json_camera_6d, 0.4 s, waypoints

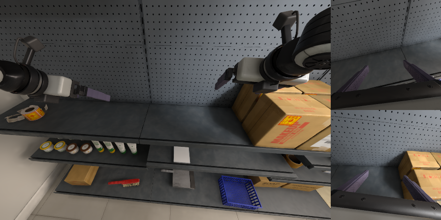R 262 -80 400, 16 5 99, 98 14 -16, 128. L -295 -54 436, 12 7 99, 99 11 -12, 128. Base. Head 5 41. Camera 1370, 0 -75 -66
{"right": {"position": [0.262, -0.080, 0.400], "rotation": [0.148, -0.988, 0.031, 0.976, 0.141, -0.163], "gripper": 0.128}, "left": {"position": [-0.295, -0.054, 0.436], "rotation": [0.116, -0.992, 0.058, 0.986, 0.108, -0.123], "gripper": 0.128}, "base": [0.000, 0.000, 0.000], "head": [0.080, 0.719]}

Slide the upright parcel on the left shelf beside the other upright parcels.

{"right": {"position": [0.261, -0.083, 0.386], "rotation": [0.151, -0.987, 0.055, 0.977, 0.140, -0.162], "gripper": 0.128}, "left": {"position": [-0.295, -0.054, 0.436], "rotation": [0.116, -0.992, 0.059, 0.986, 0.108, -0.124], "gripper": 0.128}, "base": [0.000, 0.000, 0.000], "head": [0.079, 0.718]}
